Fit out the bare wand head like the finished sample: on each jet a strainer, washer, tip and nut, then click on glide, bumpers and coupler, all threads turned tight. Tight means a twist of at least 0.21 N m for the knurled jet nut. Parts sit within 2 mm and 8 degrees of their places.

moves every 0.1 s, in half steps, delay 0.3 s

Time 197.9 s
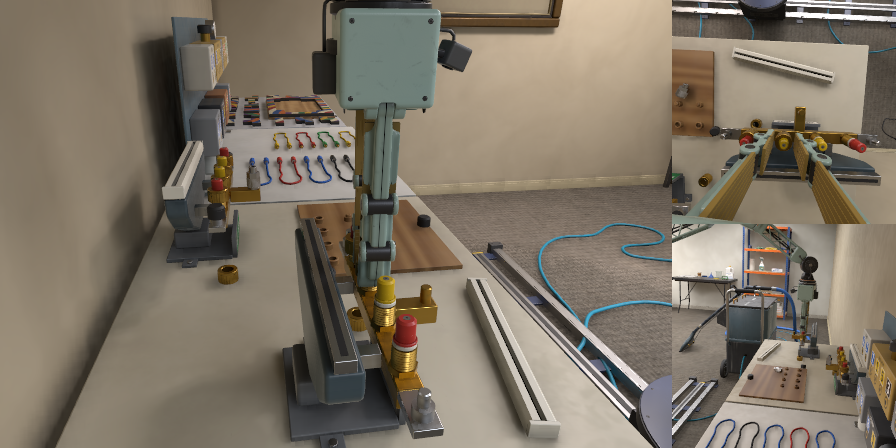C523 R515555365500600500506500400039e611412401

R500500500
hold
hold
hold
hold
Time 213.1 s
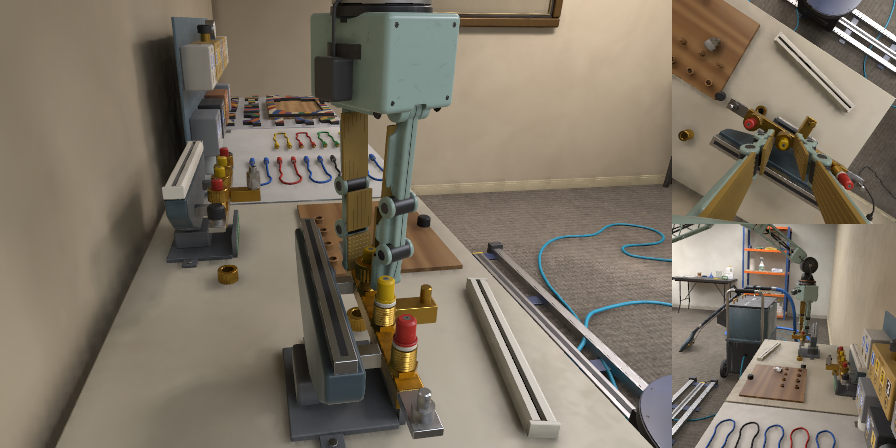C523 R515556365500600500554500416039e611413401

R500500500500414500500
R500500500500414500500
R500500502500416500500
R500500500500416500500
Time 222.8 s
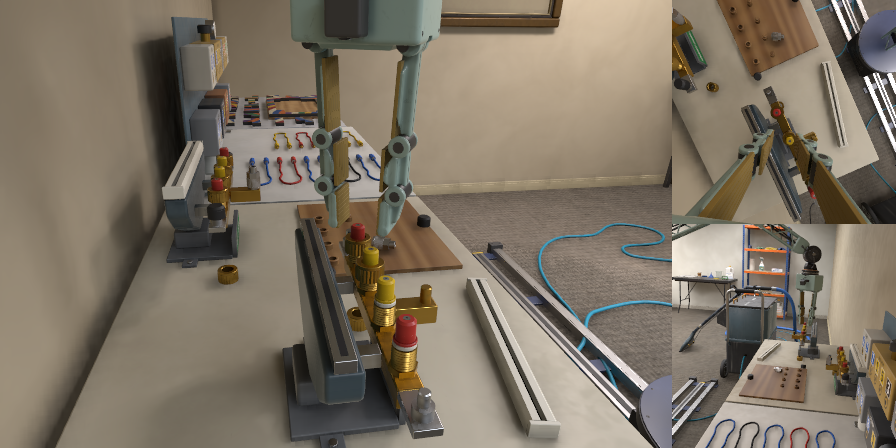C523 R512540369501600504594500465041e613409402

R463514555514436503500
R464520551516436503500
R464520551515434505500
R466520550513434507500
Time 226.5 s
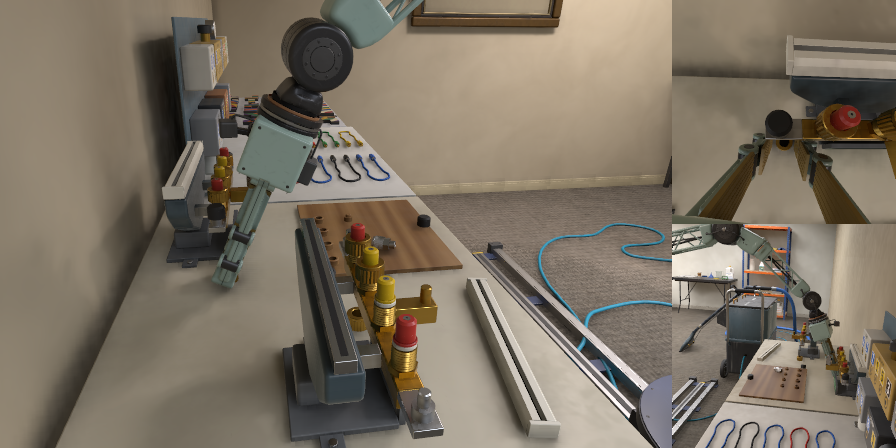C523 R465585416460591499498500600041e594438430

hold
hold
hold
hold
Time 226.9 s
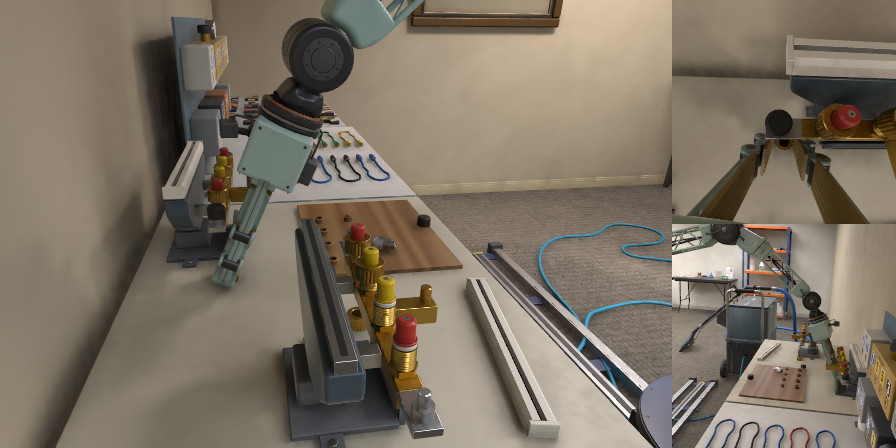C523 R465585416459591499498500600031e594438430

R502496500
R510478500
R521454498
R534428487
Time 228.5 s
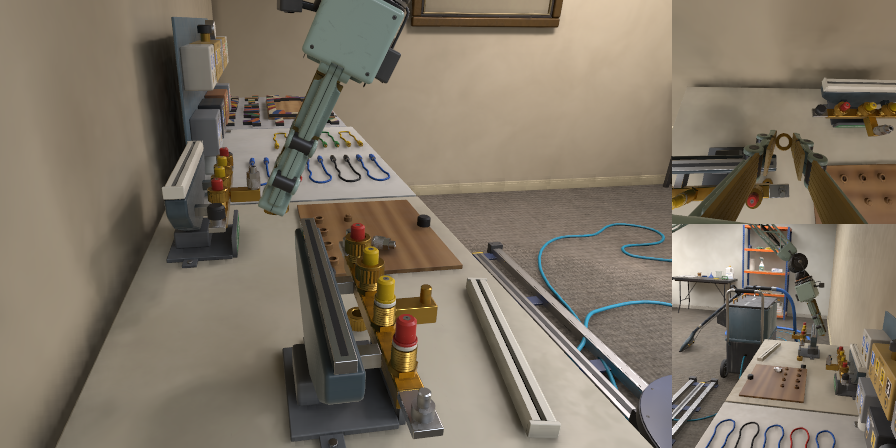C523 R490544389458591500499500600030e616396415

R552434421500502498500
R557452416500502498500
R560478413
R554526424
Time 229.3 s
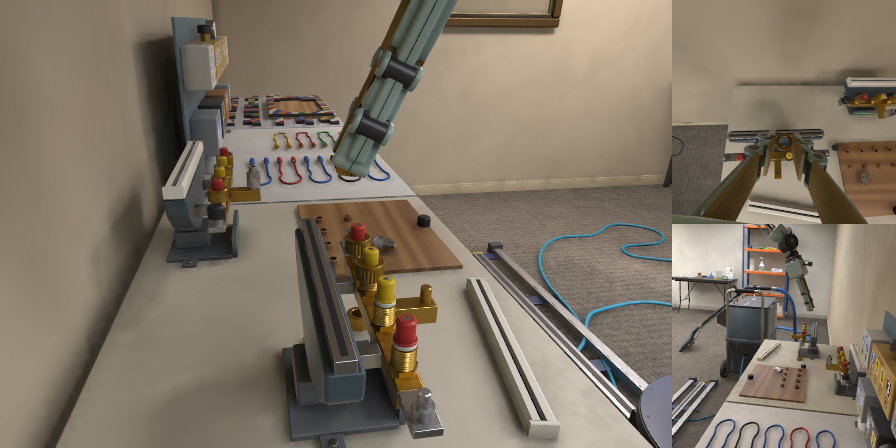C523 R512524357459591501501499600030e634380398

R513540488
R506524493
R503514497
R500508498
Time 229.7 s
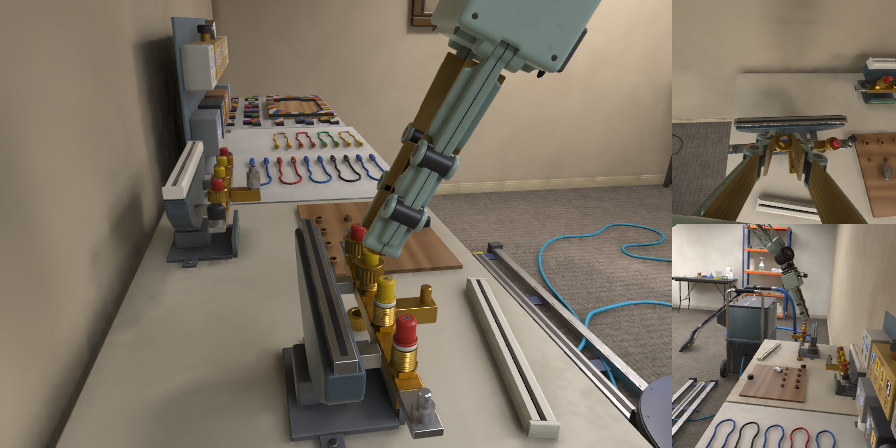C523 R518540349459591501503500600030e632387391

R500506500
hold
hold
hold
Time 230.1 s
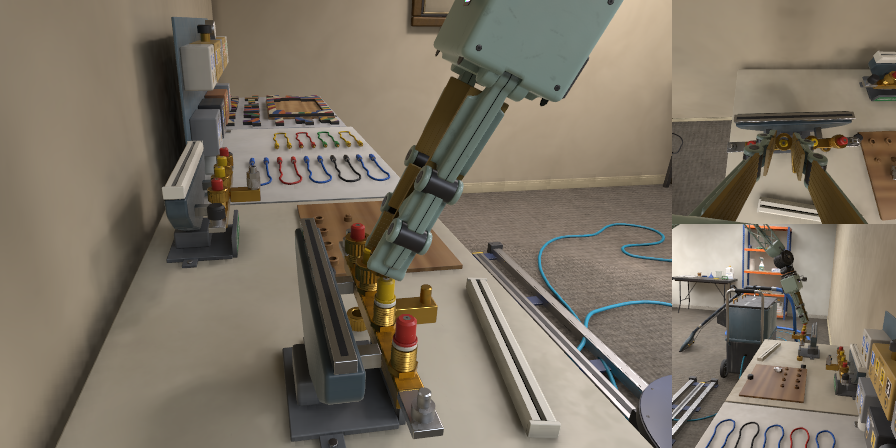C523 R519544348459591501502500600030e631389390

R502502500
R504504501
R504508501
R502508498
R500510498
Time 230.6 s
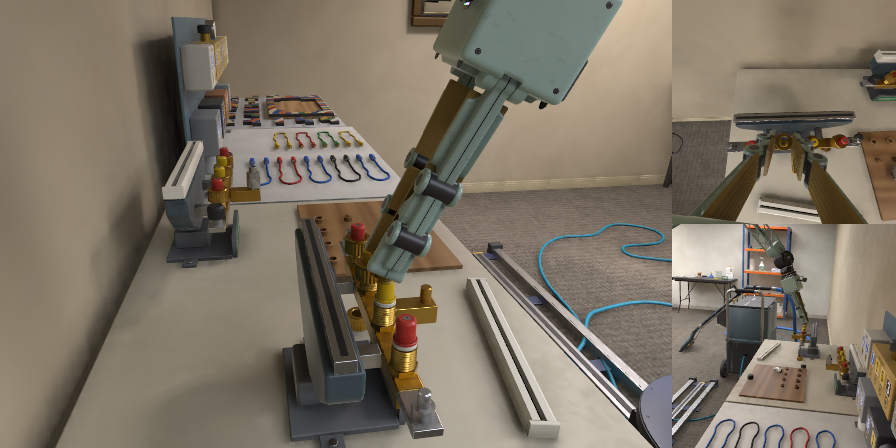C523 R519544349459591501502500600030e631389390

R500512500
R500516500
R500520500
R500524500
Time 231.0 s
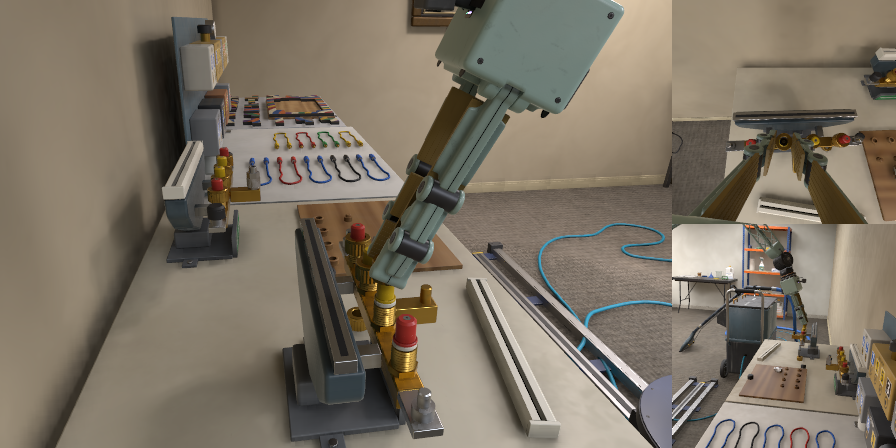C523 R519546348459591501502500600030e631390389

R500524500
R500522500
R500518500
R500512500
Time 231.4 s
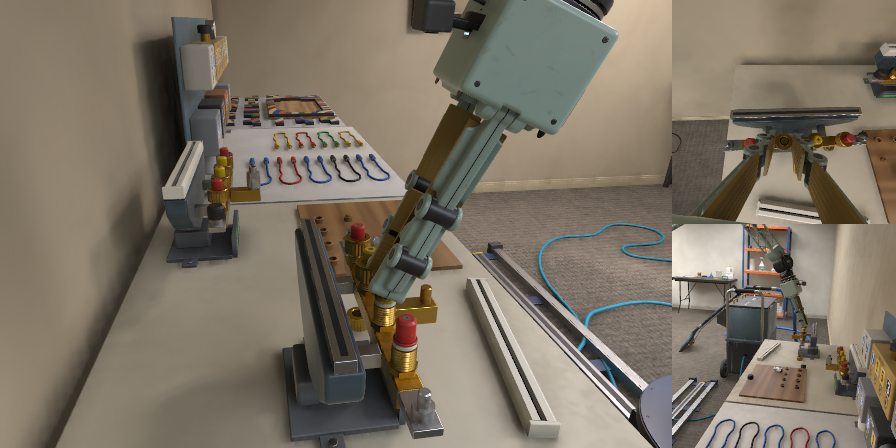C523 R519550348459591501502500600030e629392388

hold
hold
R500502500500500500513
hold
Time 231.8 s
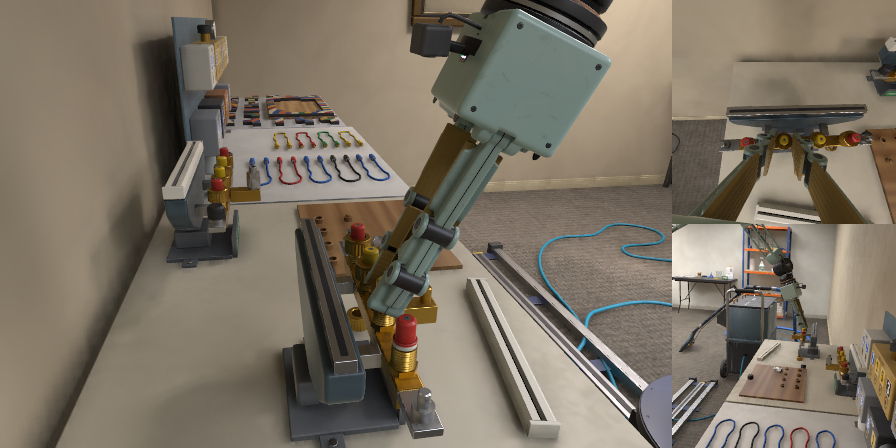C523 R519554349459591500502500600030e628394388

hold
hold
hold
hold
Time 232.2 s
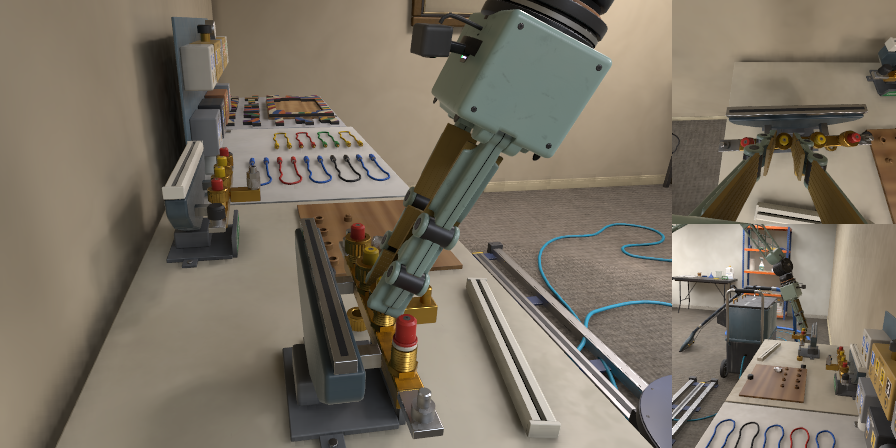C523 R519554349459591501502500600034e628394388

R504492501500500498500
R508476502499500494500
R506470501501500486500
R500478502501500476500
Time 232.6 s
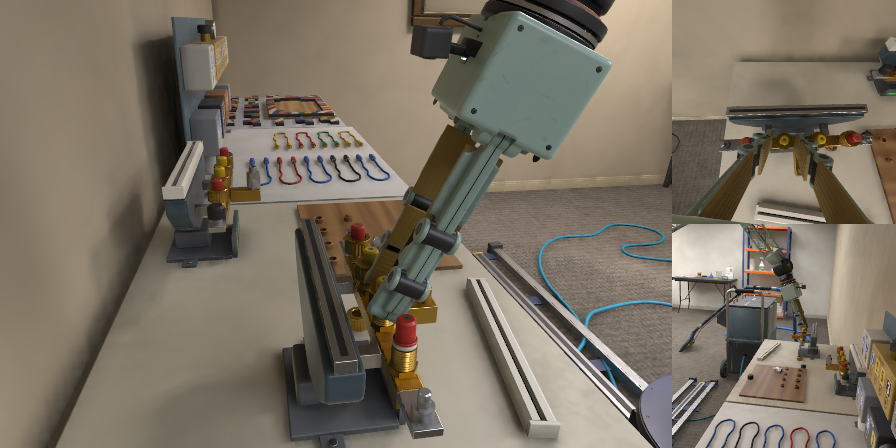C523 R519554349459591501502500600043e628394388

R494492499499500467500
R494496501498500463500
R492500498498500461500
R490508498498500463500
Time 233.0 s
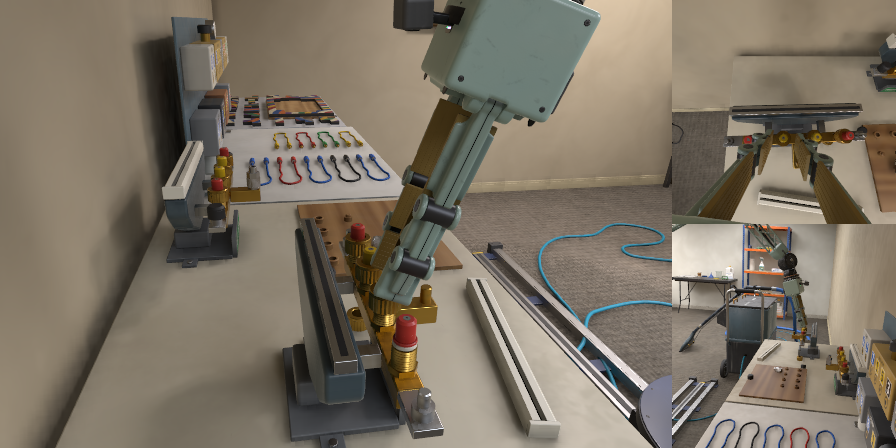C523 R520549349470595501502499600043e628394389

R490518498498500471500
R494524501498500483500
R498526500
R498520500
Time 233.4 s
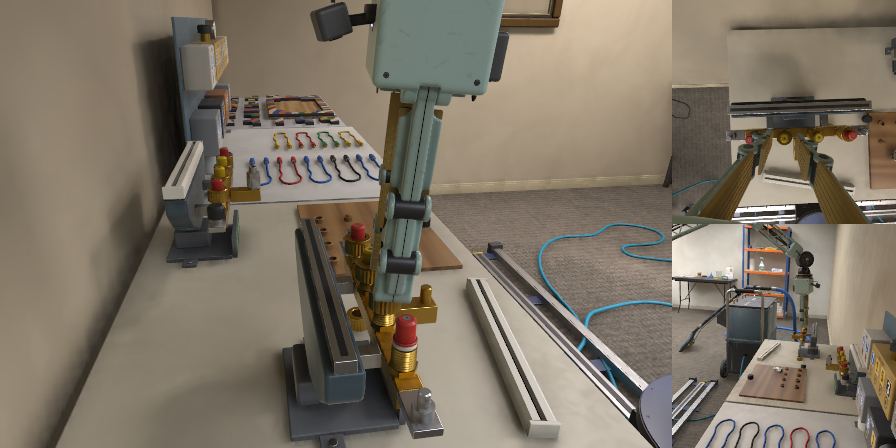C523 R518549348496600501503499600043e618407391

R500510502
R500504500
hold
hold
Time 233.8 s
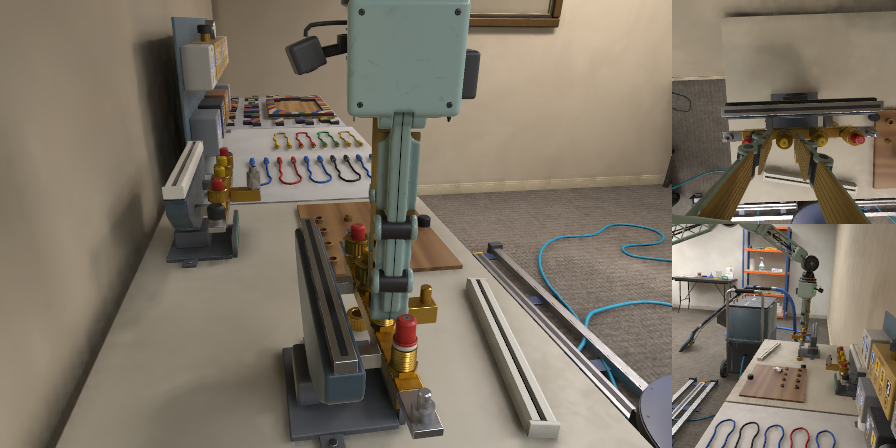C523 R518554348501600500502500600043e613416391

hold
R500500500500500500479
hold
hold
hold
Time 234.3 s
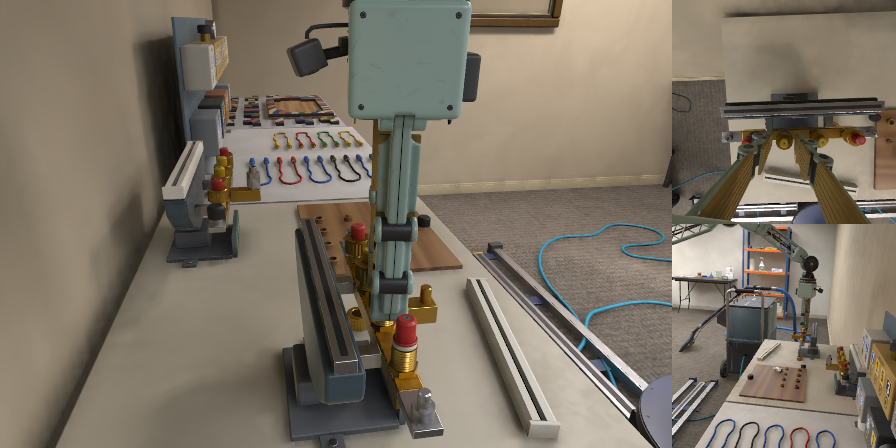C523 R518554348500600500502500600043e613416392

hold
hold
R498500500500512500500
R498500500500542500500
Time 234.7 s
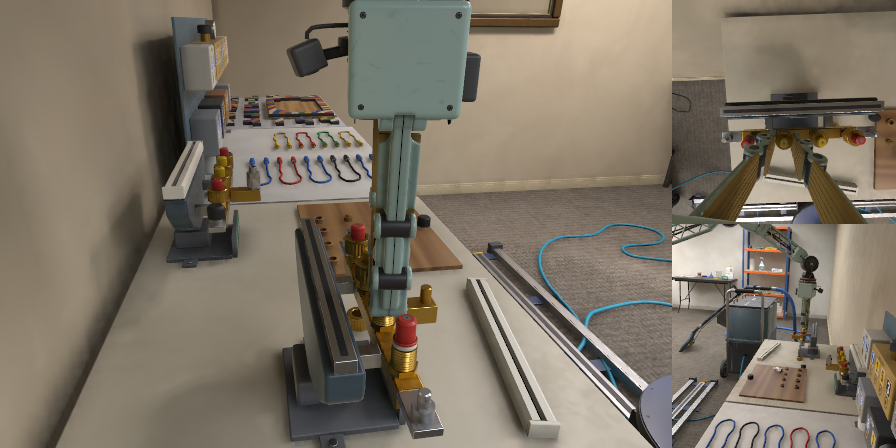C523 R518554349501600500503500600030e613416392

R500500500500570502500
R500500500500582500500
R500500500500584500500
R500500500500584500500
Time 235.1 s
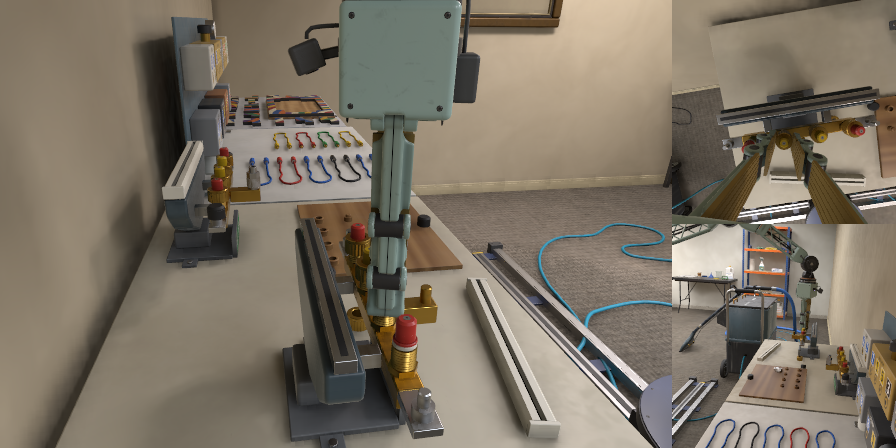C523 R518554349501600500522500598030e613416392

R500500500500584500500
R500500500500584500500
R500500502500582500500
R500500502500582500500
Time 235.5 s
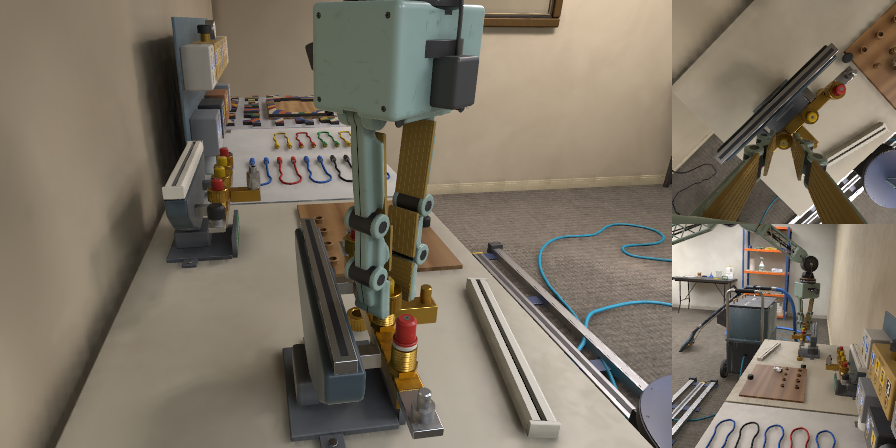C523 R518554348500600500574500567030e613416392

R500500502500582500500
R500500500500582500500
R502500500500582500500
R502500500500584500500
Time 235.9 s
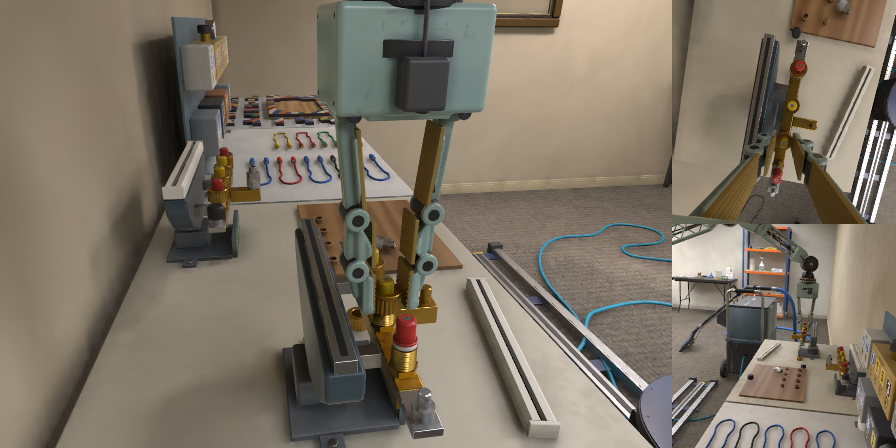C523 R518554348500600500599500513030e613416392

R502500502500584500500
R502500502500578500500
R502500502500568500500
R502500500500552498500
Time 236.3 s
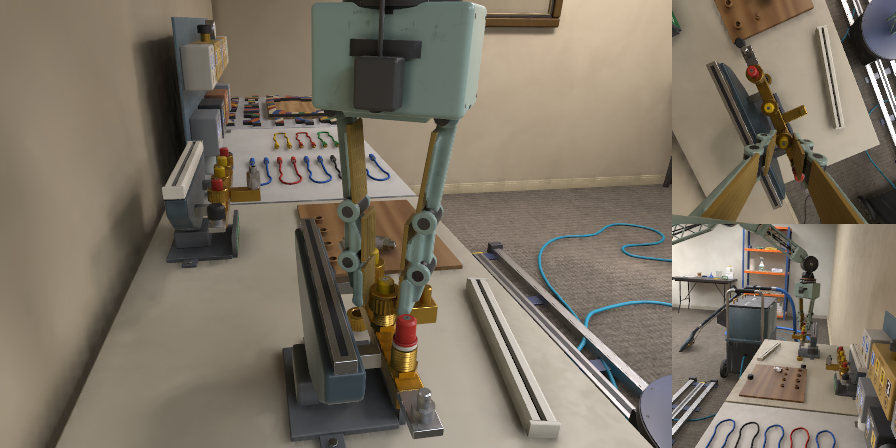C523 R517554348500600500589500454030e613415392

R502500500500528498500
hold
R502500500500500500500
hold
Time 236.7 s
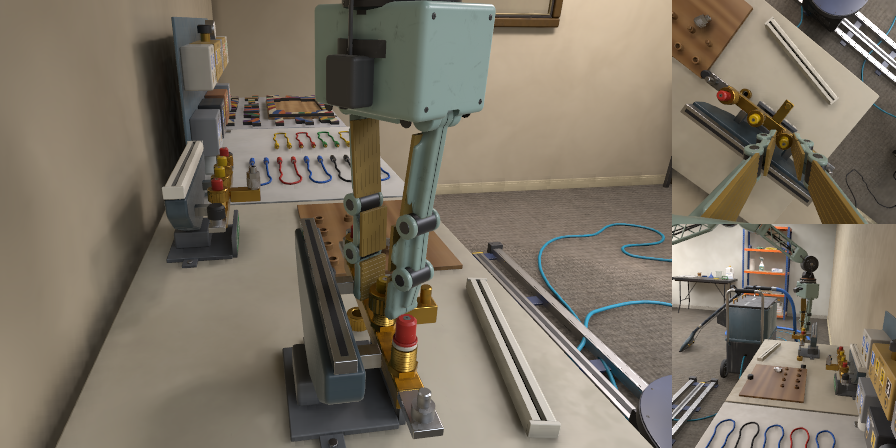C523 R517554348500600500561500420030e613416392

hold
R502500500500498500510
R502500500500498500509
hold
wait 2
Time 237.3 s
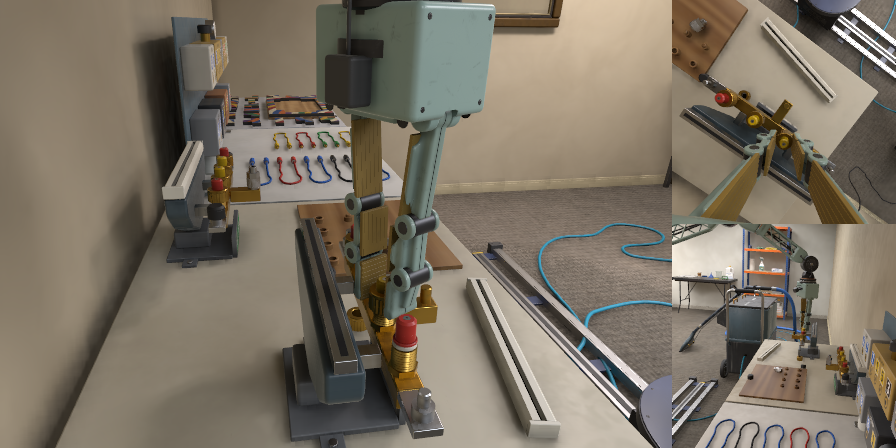C523 R517554348500600500559500420030e613416392

hold
R500500500500488500500
R500500500500456500500
R500500500500428500500
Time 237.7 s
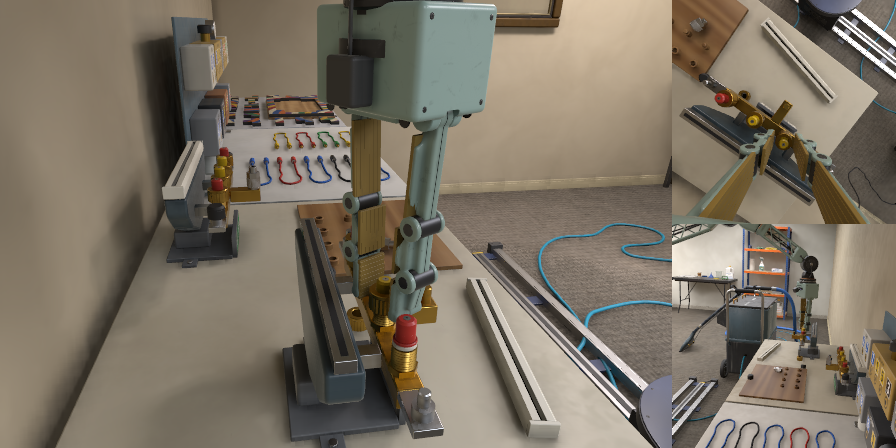C523 R518554349500600500560500420039e613416392

R500500500500418500500
R500500500500416500500
R500500500500416500500
R500500500500416500500
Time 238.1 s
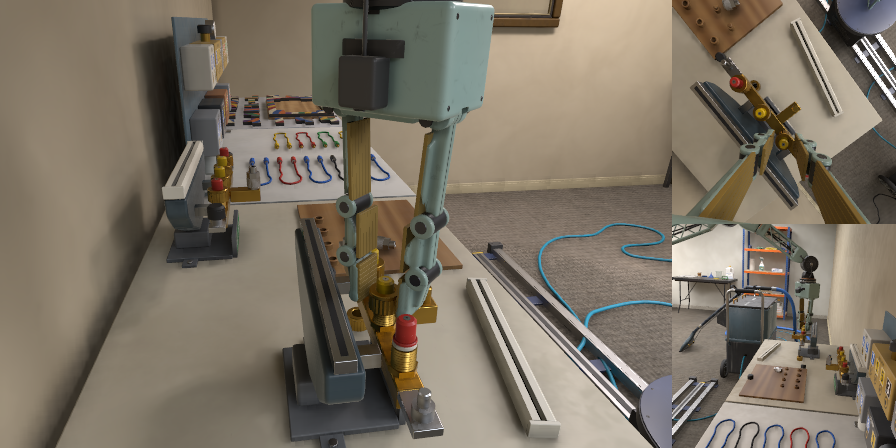C523 R518554349500600500584500446039e613416392

R500500500500418500500
R500500500500418500500
R500500500500416500500
R500500500500416500500
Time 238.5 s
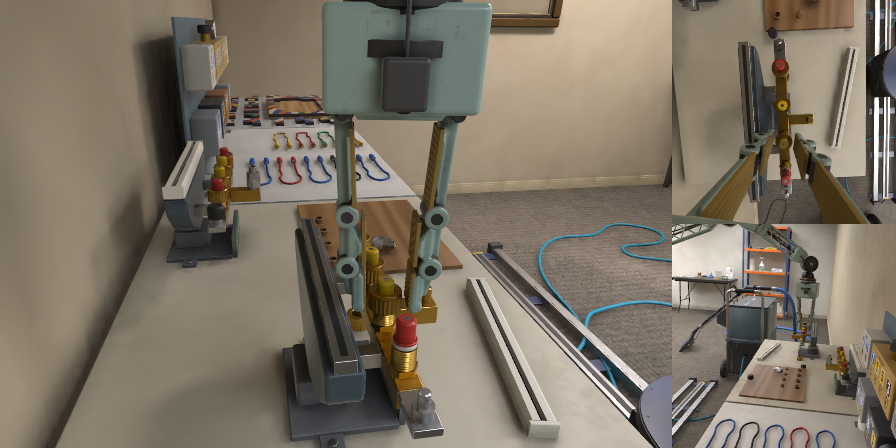C523 R518554349500600500600500504039e613416392

R500500500500416500500
R500500500500418500500
R500500500500418500500
R500500500500418500500
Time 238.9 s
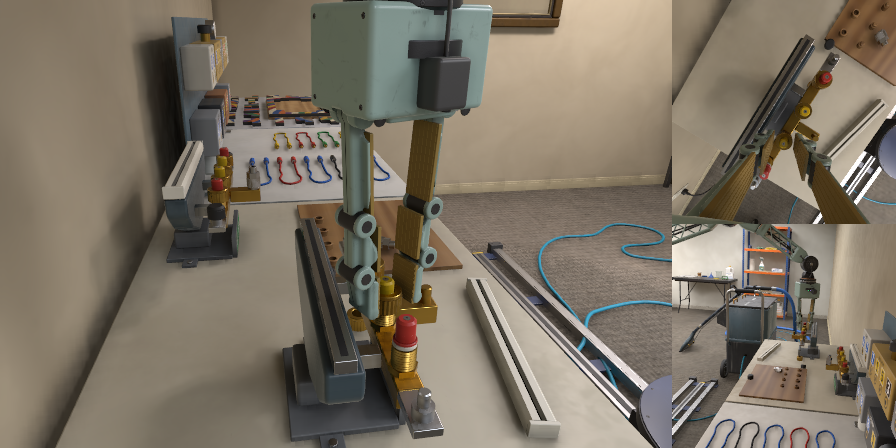C523 R518554349500600500580500560039e613416392

R500500500500416500500
R500500500500416500500
R500500500500416500500
R500500500500416500500
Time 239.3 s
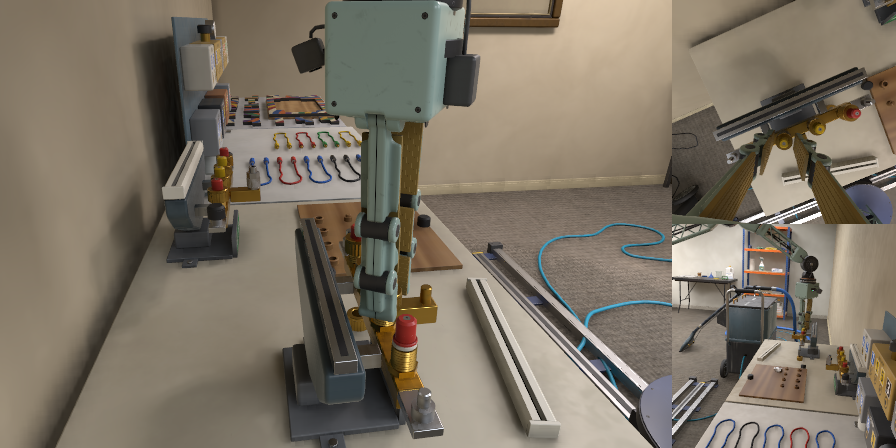C523 R518554349500600500531500595039e613416392

R500500500500418500500
R500500500500418500500
R500500500500416500500
R500500500500416500500
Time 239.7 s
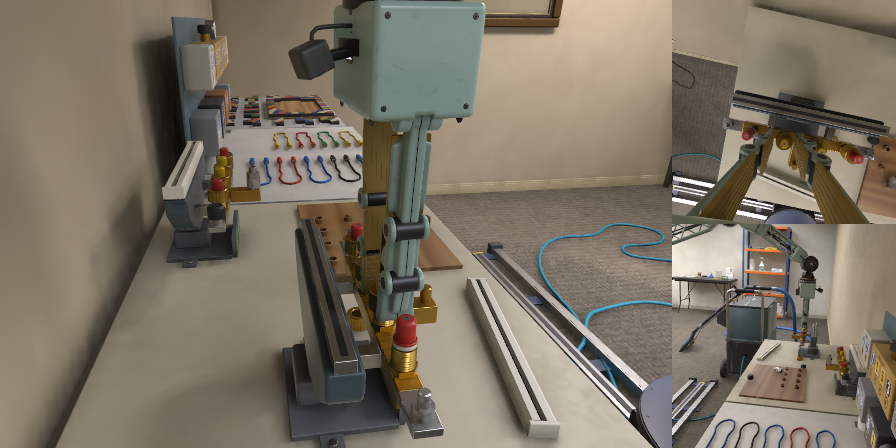C523 R518554349500600500470500596039e613416392

R500500500500418500500
R500500500500416500500
R500500500500416500500
R500500500500418500500
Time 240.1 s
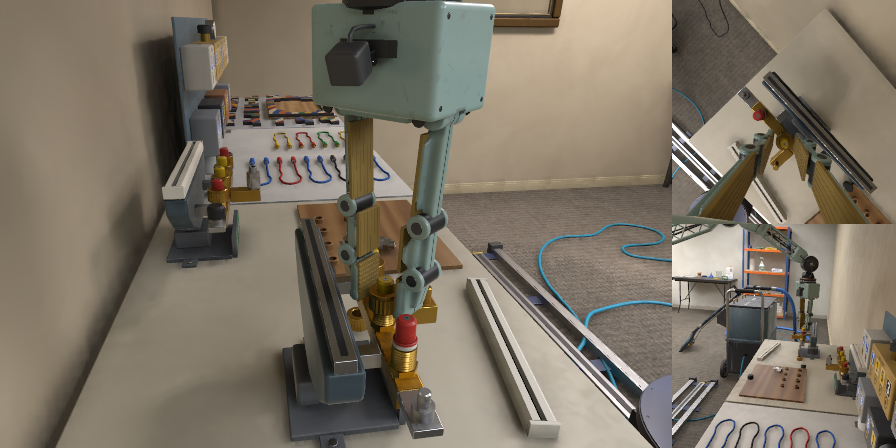C523 R518554349500600500421500562039e613416392

R500500500500418500500
R500500500500416500500
R500500500500416500500
R500500500500416500500
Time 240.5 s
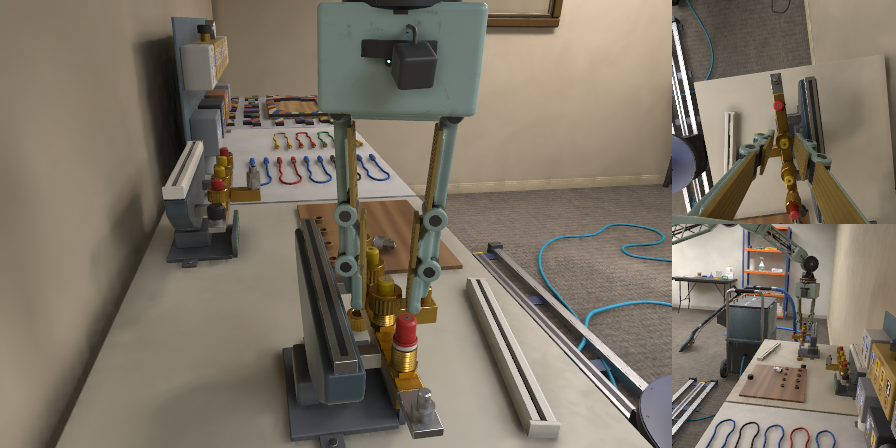C523 R518554349500600500400500505039e613416392

R500500500500416500500
R500500500498418500500
R500500500498418500500
R500500500500418500500
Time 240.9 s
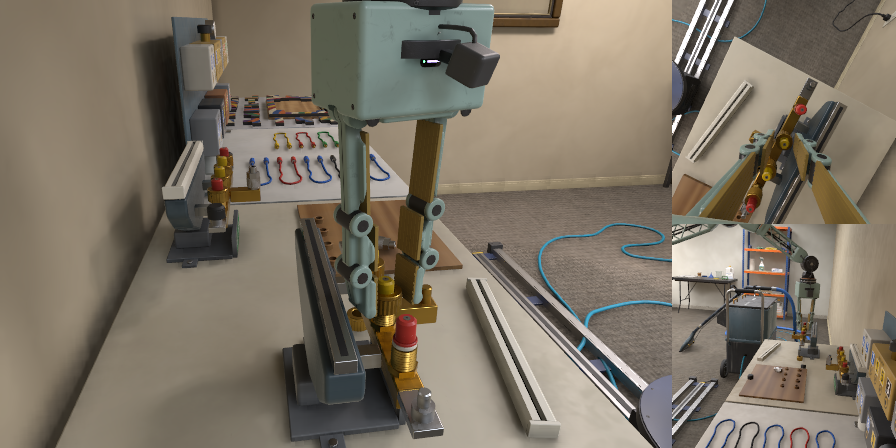C523 R518554349500600500415500447039e613416391

R500500500500416500500
R500500500500418500500
R500500500500426500500
R500500500500440500500
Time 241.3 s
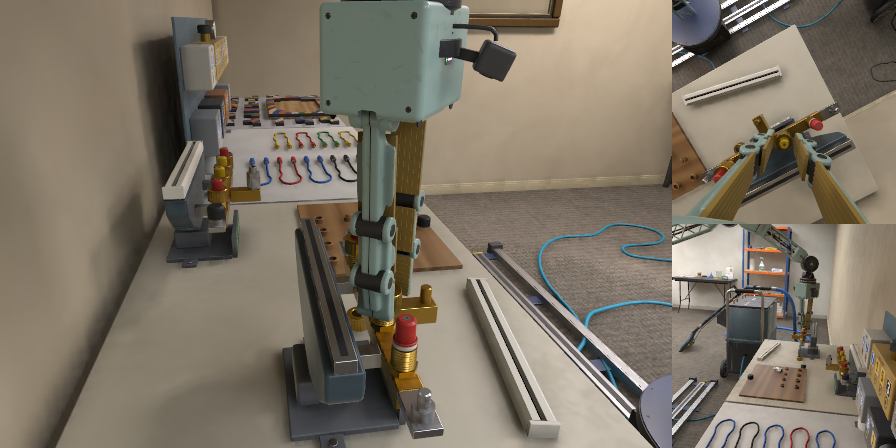C523 R518554349500600500461500408039e613416392

R500500500500462500500
hold
hold
hold
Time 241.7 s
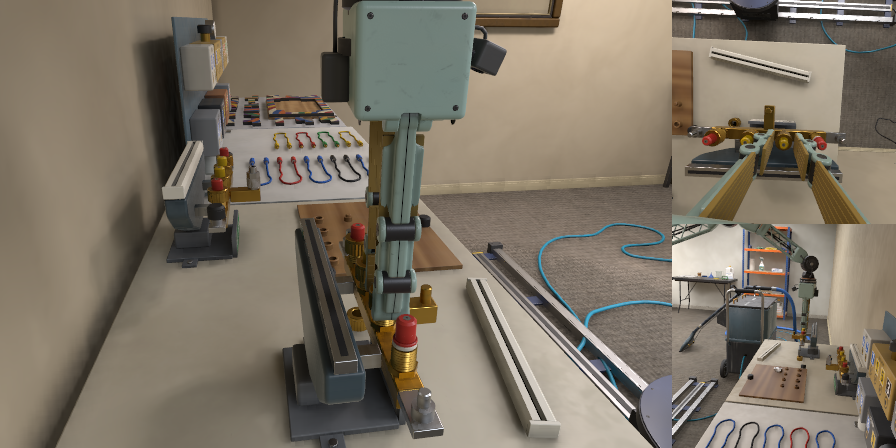C523 R518554349500600500509500400039e613416391

R500500500500502500484
hold
hold
hold
hold
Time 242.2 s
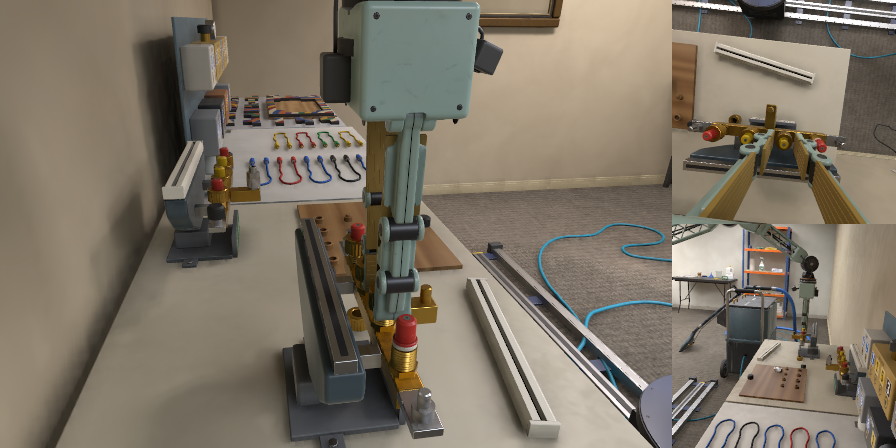C523 R518554349500600500512500401039e613416391

R500500500500500500492
R500500500500514500500
R500500500500546500500
R500500500500574500500
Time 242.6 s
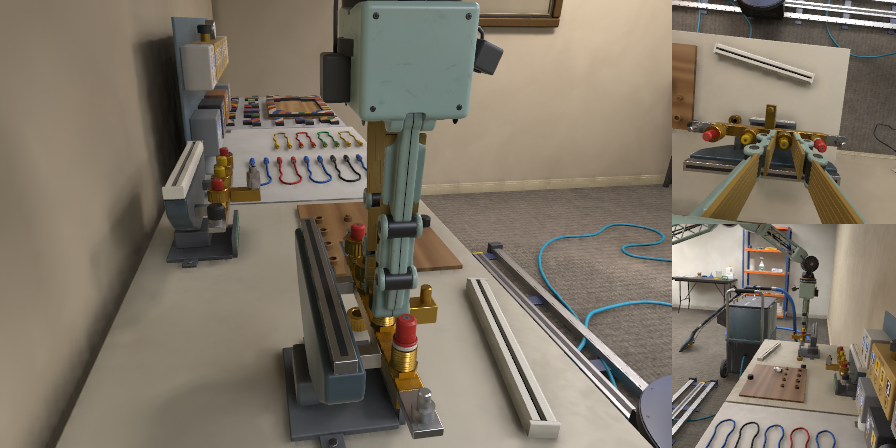C523 R518554349500600500511500401030e613416391

R500500500500584500500
R500500500500584500500
R500500500500584500500
R500500500500584500500
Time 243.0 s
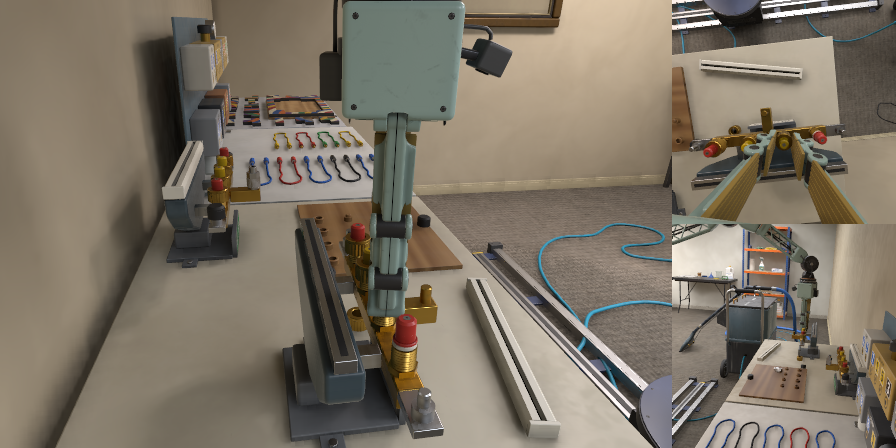C523 R518554349500600500482500402030e613416392

R500500500500582500500
R500500500500582500500
R500500500500584500500
R500500500500584500500
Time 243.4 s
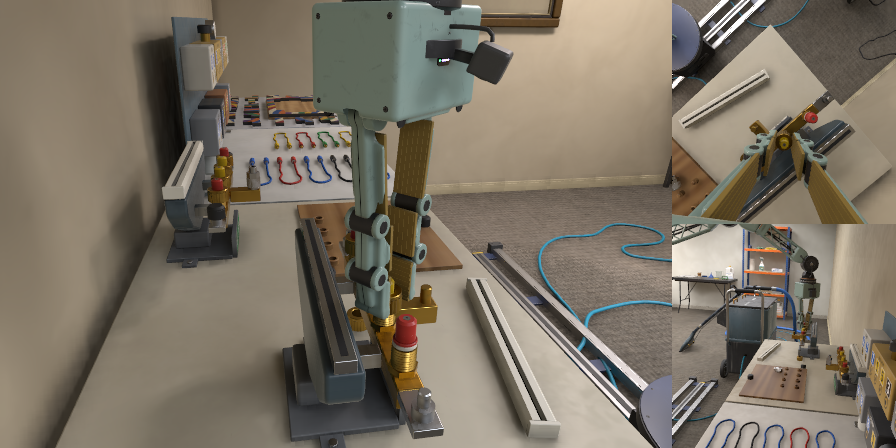C523 R518554349500600500429500430030e613416392

R500500500500584500500
R500500500500582500500
R500500500500584500500
R502500500500584500500
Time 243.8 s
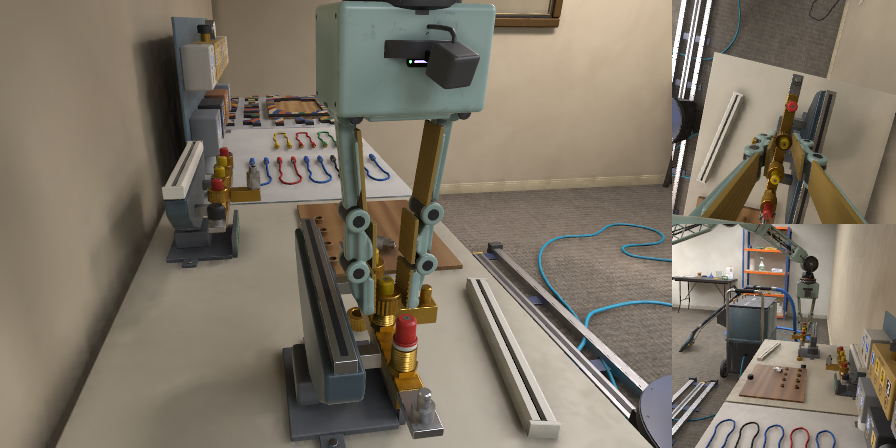C523 R518554349500600500401500483030e613416392

R502500500500584500500
R502500500500582498500
R502500500500584498500
R502500500500584498500
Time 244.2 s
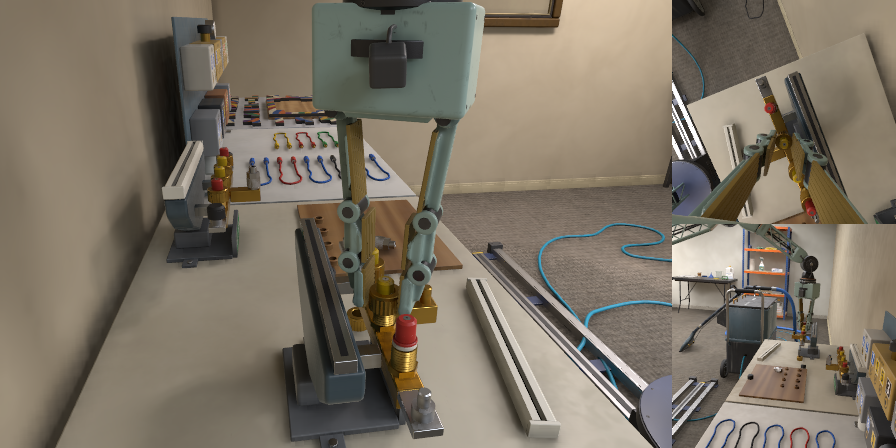C523 R517554349500600500410500543030e613415392

R502500500500584500500
R502500500500584498500
R502500500500582498500
R502500500500584498500
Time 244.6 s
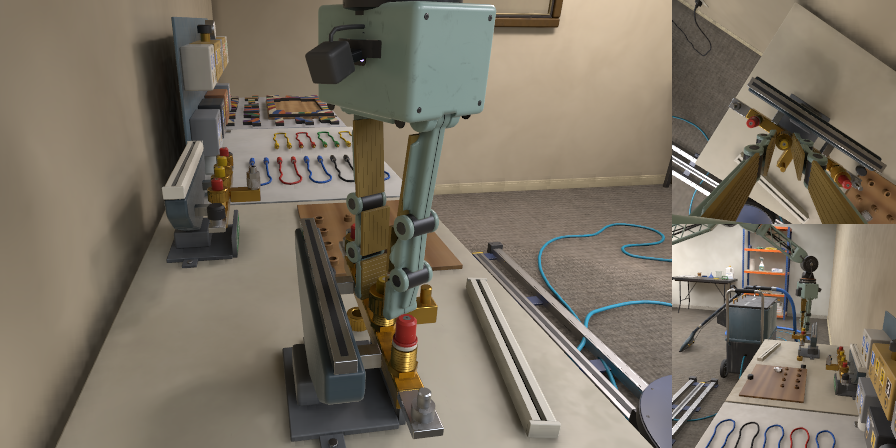C523 R517554349500600500451500587030e613416392

R502500500500584500500
R502500500500584500500
R502500500500582500500
R502500498500584500500
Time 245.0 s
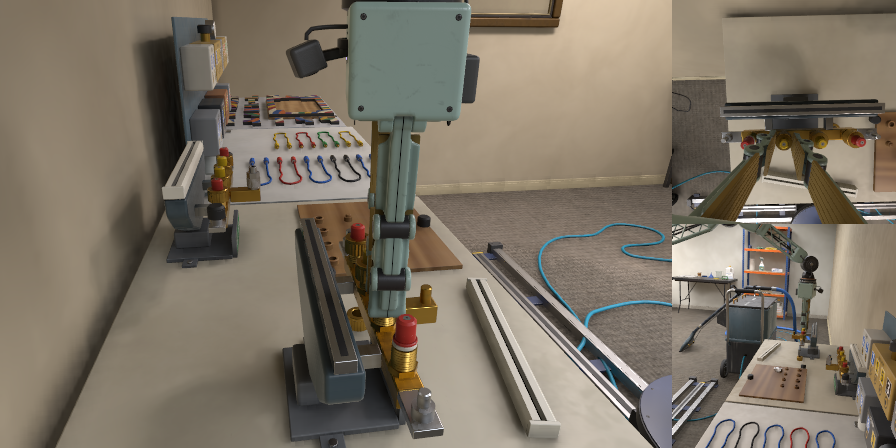C523 R517554349500600500509500600030e613416392

R502500498500584500500
R502500498500584500500
R502500500500584500500
R500500500500582500500
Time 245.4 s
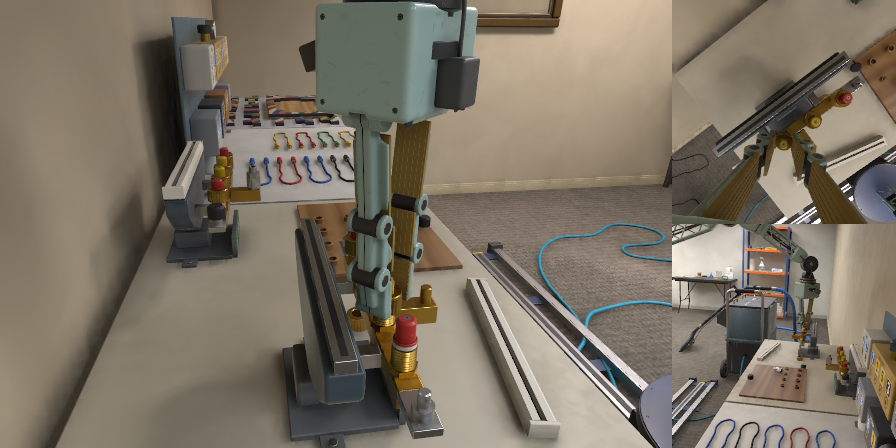C523 R517554349500600500565500576030e613416392

R500500498500582500500
R500500498500584500500
R500500498500584500500
R500500498500584500500
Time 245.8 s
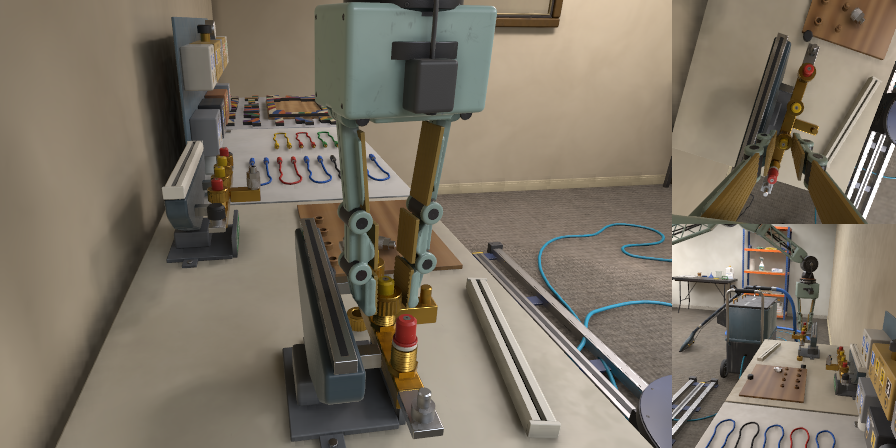C523 R518554349500600500597500525030e613416392

R500500498500584500500
R500500500500580500500
R500500500500572500500
R500500500500560500500
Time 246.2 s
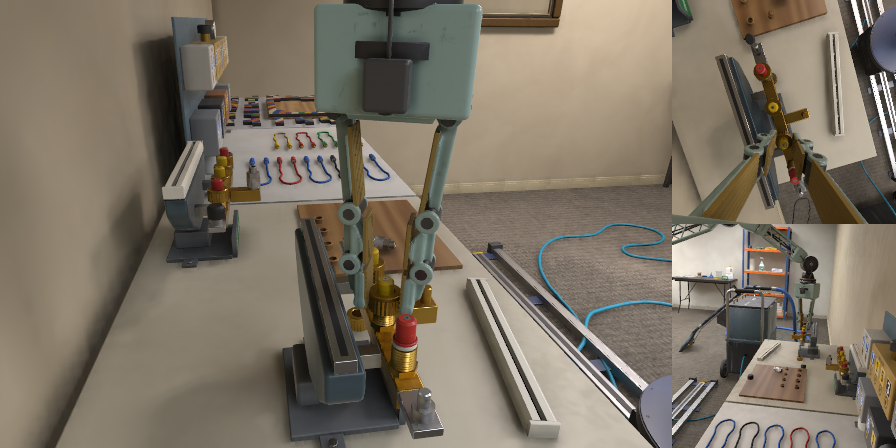C523 R518554349500600500594500465030e613416391

R500500498500536500500
hold
hold
hold
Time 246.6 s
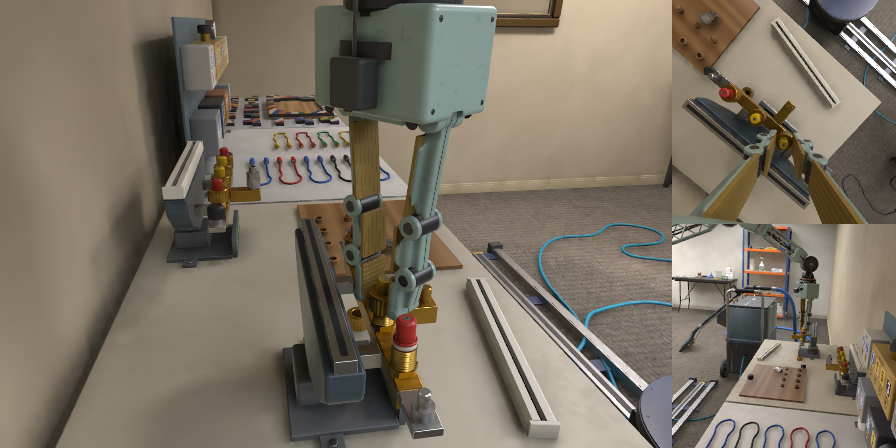C523 R518554349500600500563500423030e613416391

R500500500500500500510
R500500500498500500509
hold
hold
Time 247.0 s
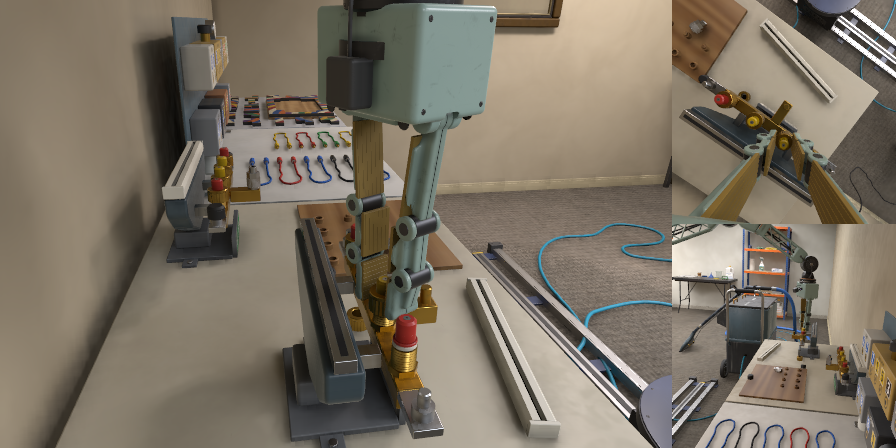C523 R518554349500600500559500419030e613416391

R500500500500480500500
R500500500500448500500
R500500500500424500500
R500502500500418500500
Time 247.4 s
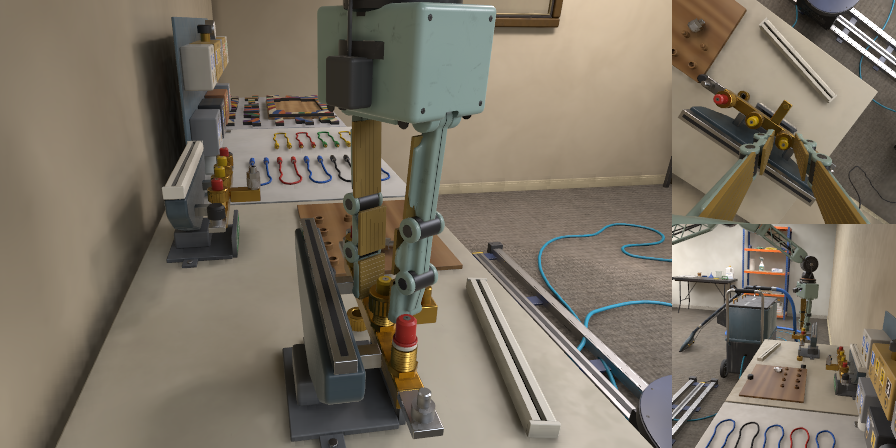C523 R518554349500600500560500420039e613416392

R500500500500418500500
R500500500500416500500
R500500500500416500500
R500500500500416500500
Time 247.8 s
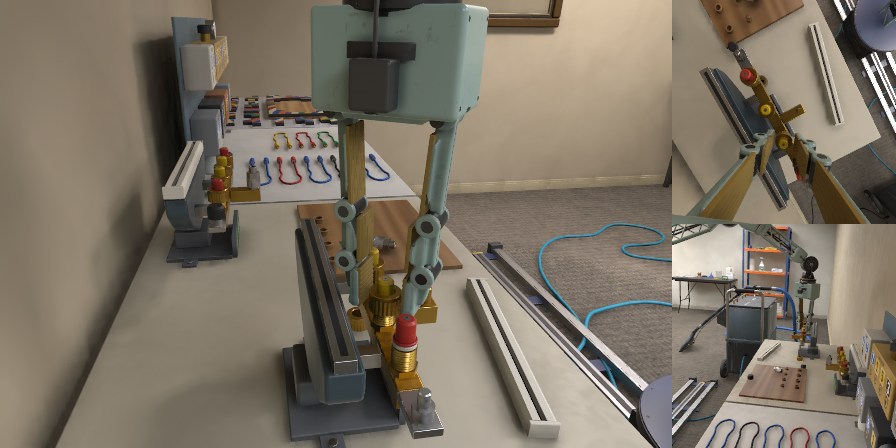C523 R518555349500600500592500461039e613416392

R500500500500416500500
R500500500500416500500
R500500500500418500500
R500500500500418500500
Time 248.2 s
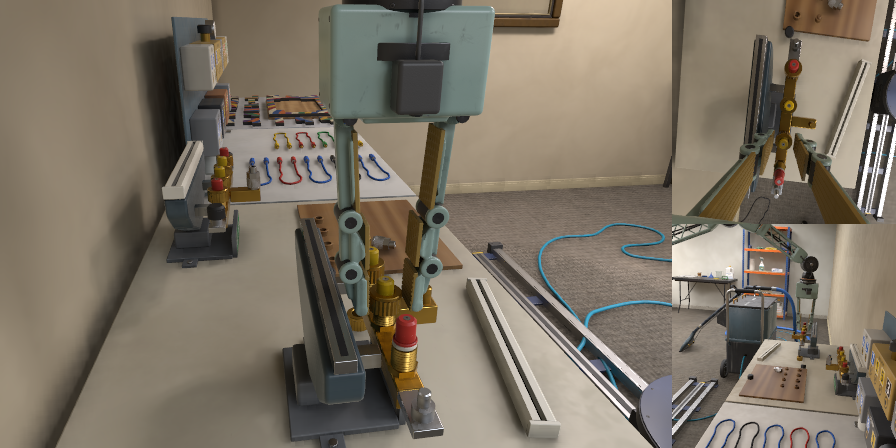C523 R518555349500600500598500522039e613416392

R500500500500416500500
R500500500500416500500
R500500500500416500500
R500500500500418500500
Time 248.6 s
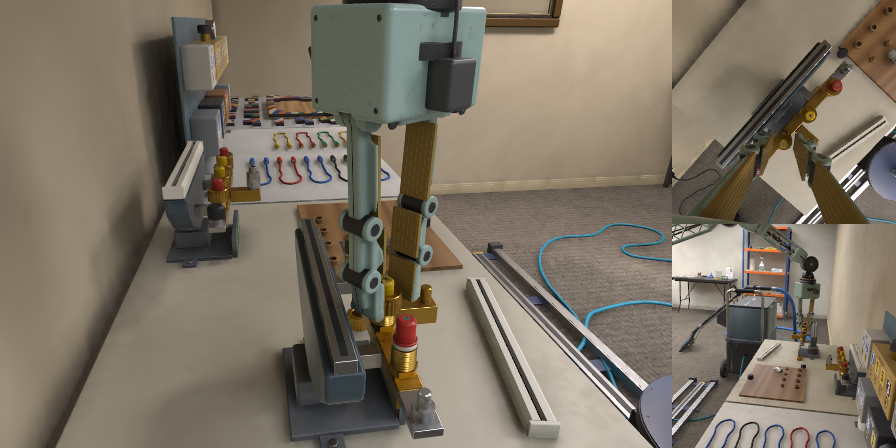C523 R518554349500600500568500573039e613416392

R500500500500416500500
R500500500500416500500
R500500500500418500500
R500500500500418500500
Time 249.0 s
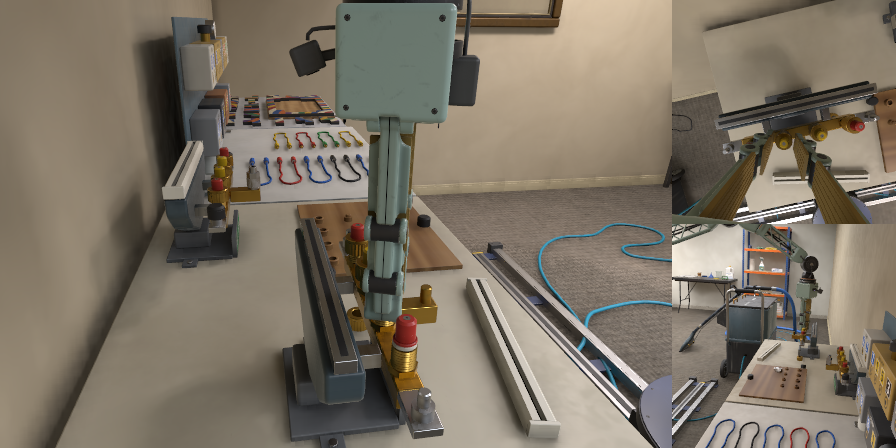C523 R518555349500600500514500599039e613416391

R500502500500416500500
R500500500500416500500
R500500500500416500500
R500500500500418500500
